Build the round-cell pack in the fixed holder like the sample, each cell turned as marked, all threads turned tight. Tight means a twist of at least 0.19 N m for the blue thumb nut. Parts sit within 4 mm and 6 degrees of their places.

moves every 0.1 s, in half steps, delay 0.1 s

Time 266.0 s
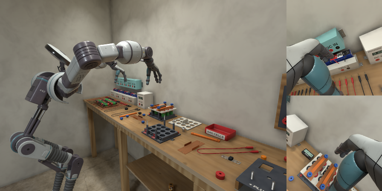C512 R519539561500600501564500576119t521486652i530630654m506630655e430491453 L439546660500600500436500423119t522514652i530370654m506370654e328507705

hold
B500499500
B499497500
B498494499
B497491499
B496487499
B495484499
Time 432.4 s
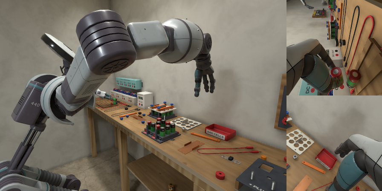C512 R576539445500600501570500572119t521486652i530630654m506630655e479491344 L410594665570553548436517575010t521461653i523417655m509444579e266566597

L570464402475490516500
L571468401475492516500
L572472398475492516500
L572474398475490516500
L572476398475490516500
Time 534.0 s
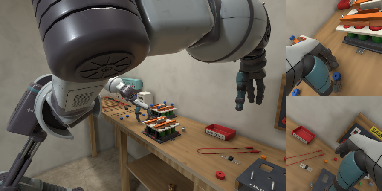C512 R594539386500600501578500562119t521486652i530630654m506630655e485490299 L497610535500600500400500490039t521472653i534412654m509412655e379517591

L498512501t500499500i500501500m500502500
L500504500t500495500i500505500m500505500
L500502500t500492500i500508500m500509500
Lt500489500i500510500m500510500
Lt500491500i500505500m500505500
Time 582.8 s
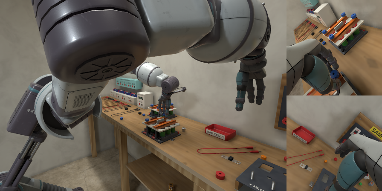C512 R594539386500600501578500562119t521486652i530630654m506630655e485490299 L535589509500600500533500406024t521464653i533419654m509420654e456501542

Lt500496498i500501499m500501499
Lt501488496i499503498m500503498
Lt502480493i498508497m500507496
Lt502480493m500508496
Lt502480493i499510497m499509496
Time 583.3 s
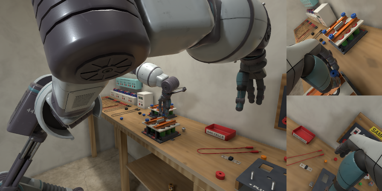C512 R594539386500600501578500562119t521486652i530630654m506630655e485490299 L535590508500600500533500406016t522460652i533423654m509423653e456501542

L498498501499502498500m499509497
L498498501499518498500t501481494
L500498503500536500500e482484513
L500500503500560500500
L500500503500578500500e454478541
L500500503500586500500
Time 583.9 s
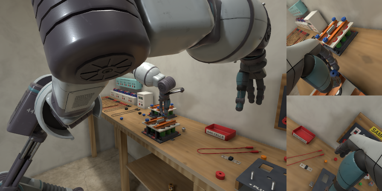C512 R594539386500600501578499562119t521486652i530630654m506630655e485490299 L535590508500600500501500400015t524460652i534423654m508425653e449497548

L501500504499588498500e437488559
L502500503499588498500t497480494m501505498
L502500503499588498500e428504565
L501500502499590498500t494480493
L503500500499590498500e427518563
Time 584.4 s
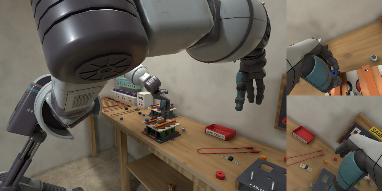C512 R594539386500600501578499562119t521486652i530630654m506630655e485490299 L534589509500600500429500430014t527460653i534423654m508427653e433497564

L503500500497588500500
L501500502497588500500t492481493m500504498e438526551
L501500502499580498500e450510534
L503498500499572498500t490481493e465508523
L503498500499566498500
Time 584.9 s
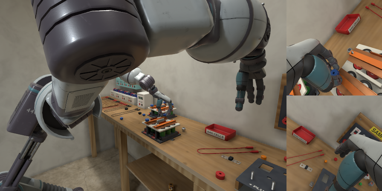C512 R594539387500600501578499562119t521486652i530630654m506630655e485490299 L534590509499600501400499498013t528459652i534422654m508427653e420501574

L504498499497564500500e482534523
L504498499497562500500t488482493m501503499e492560526
L504498495497562500500e499604533
L504500492497566500500t494481494i498515496e511640532
L501498492498568501500t499482494e521624515
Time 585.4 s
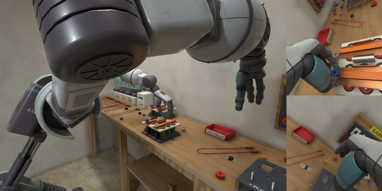C512 R594539387500600501578500562119t521486652i530630654m506630655e485490299 L535590510500600501412499547012t519458652i534420654m508430652e417514579

L500500493498572501500t504483495i498516496
L500500493498578501500
L498500491498574501500t504482495i498517495m500500501e549546476
L496500491500560503500t503481494i497519494
L494500492501540502500
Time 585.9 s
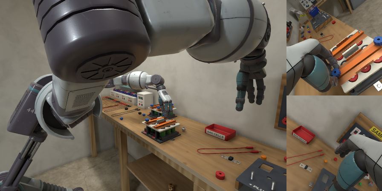C512 R594539387500600501578500562119t521486652i530630654m506630655e485490299 L536590510501600500462500593009t517456652i534421655m508432651e428538578

L495500494501520502500
L494500495t504480494i498519494
hold
hold
L494500495498518501500
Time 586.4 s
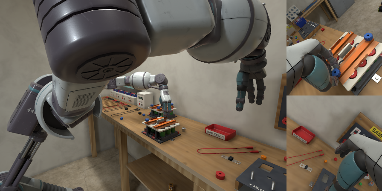C512 R594539386500600501578500562119t521486652i530630654m506630655e485490299 L536590510501600501473499596009t518457652i535421655m508433651e430539576

L494502495498532501500t505480493m501497501
L494502495498536501500t505481494m501497502e529510482
L492502493500536500500t504482494i496518494m501496502e530504480
L492502493501524502500i496517495m501495503
Lt502482494m501493503
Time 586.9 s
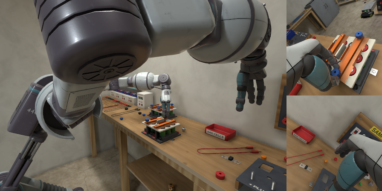C512 R594539386500600501578500562119t521486652i530630654m506630655e485490299 L536590510501600500498500600010t521458653i534420656m508434651e435541573

Li498517495
hold
L491502494500504500500t501487496i499513496m500495502
Lt500496499i499504499m500498501
Lt500501500i499500500m500499500
Li500499500
Lm501497501
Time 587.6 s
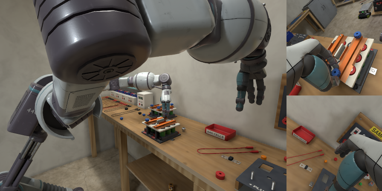C512 R594539386500600501578500562119t521486652i530630654m506630655e485490299 L536590510501600500499500600012t521459653i533418656m508435651e436541572

Lt500500499i500499500
Lt500502500i500497500m501493502
Lt500507500i500494499m501484502
Lt501512500i500494499m501478503
Li500495499m501473504
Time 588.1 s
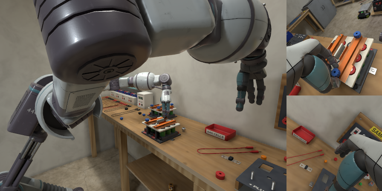C512 R594539386500600501578500562119t521486652i530630654m506630655e485490299 L536590510501600500500500600021t521464653i533414655m508431650e436541572

Li500498500m500479503
Li501501500m500495501
L503500500t500500501m500504501
L501492502m500506500
L497482502
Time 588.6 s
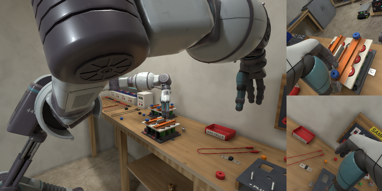C512 R594539386500600501578500562119t521486652i530630654m506630655e485490299 L535590509501600500501500600041t522472653i534412655m509410655e436541572

L486466508500498500500
L470458517500496500500
L443464534500492500500e437476539
L417480549501488502500e412486552
L402498559498488501500e391498558
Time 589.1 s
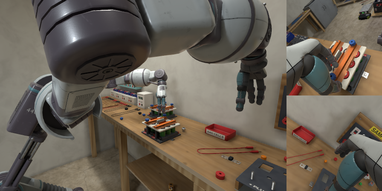C512 R594539386500600501578499562119t521486652i530630654m506630655e485490298 L524581516501600501495499600039t522472654i534412655m509412655e423536580

L396514561498488501500e380510556
L394522562498488501500e375512549
L394530562500488503500e376520541
L396530561500486503500e373516533
L396534561500486503500e375518525
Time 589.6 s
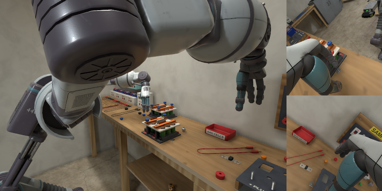C512 R594539386500600501578499562119t521486652i530630654m506630655e485490298 L498586531501600501484500599039t522472654i534412655m509412655e397539591

L396536561500488500500e370518519
L397536563500488500500e375516509
L396538561500488503500e375516502
L399538559500488503500e375512495
L403540557500488503500e383510489
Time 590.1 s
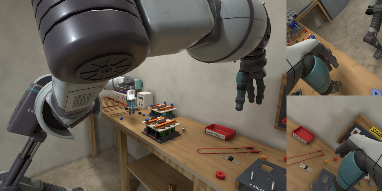C512 R594539386500600501578499562119t521486652i530630654m506630655e485490298 L467597549501600501471500596039t522472654i534412655m509412655e355544595

L412536552500490503500e395508485
L432526540501492502500e422506485
L457518526500494500500e452504488
L479510513e481500494
hold
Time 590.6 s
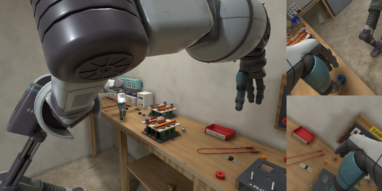C512 R594539386500600501578499562119t521486652i530630654m506630655e485490298 L451603558501600500465500594039t522472654i534412655m509412655e336546591

L503500500501500502500
hold
L500500500
L500504500
L499510498
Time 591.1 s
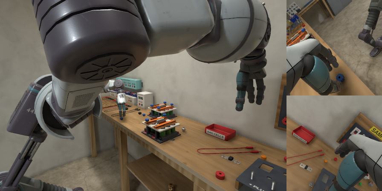C512 R594539386500600501578500562119t521486652i530630654m506630655e485490299 L451604558500600501465500594039t522472654i534412655m509412655e337546591

L499520498501500502500
L500528500
L500530500
L500528500
L500518500
